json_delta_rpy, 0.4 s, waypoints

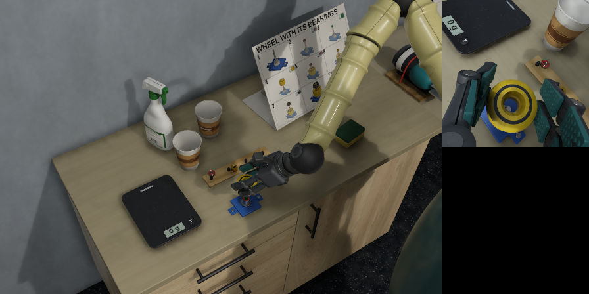R 652 5 118, 67 19 -71, 27 -96 0, 57. Base. Camera 188 761 1252, 39 -54 -75, -81 -58 0

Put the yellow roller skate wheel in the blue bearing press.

{"arm": {"position": {"x": -0.9, "y": -0.3, "z": -29.8}, "rotation": {"roll": 0.0, "pitch": 0.1, "yaw": 0.1}, "grip": 0.44}, "base": {"forward": 0.2, "left": 0.0, "turn_left": 0.0}}
